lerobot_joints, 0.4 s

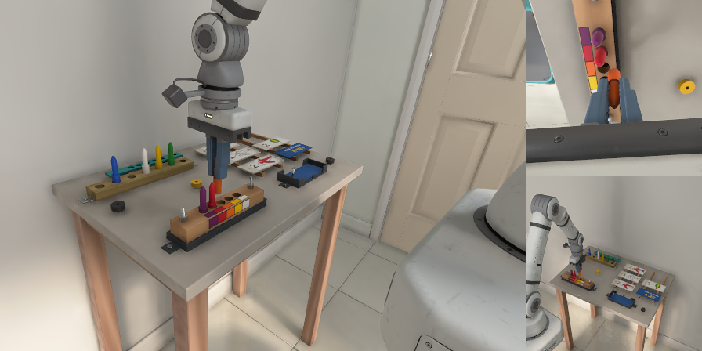R joints -15 33 116 -1 30 -82, 523 120 859, 2 0 -100, 99 13 2, 11. Torso joints 497. Base. Camera 104 443 1090, 62 -67 -41, -71 -71 7
{"j1.pos": -14.7, "j2.pos": 33.4, "j3.pos": 115.6, "j4.pos": -0.6, "j5.pos": 30.1, "j6.pos": -82.1, "grip.pos": 10, "t1.pos": 497.0, "forward.pos": 0.0, "left.pos": 0.0, "turn_left.pos": 0.0}

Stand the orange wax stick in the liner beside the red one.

{"j1.pos": -15.5, "j2.pos": 32.8, "j3.pos": 118.0, "j4.pos": -0.4, "j5.pos": 28.5, "j6.pos": -81.6, "grip.pos": 8, "t1.pos": 497.1, "forward.pos": -0.1, "left.pos": 0.0, "turn_left.pos": 0.0}
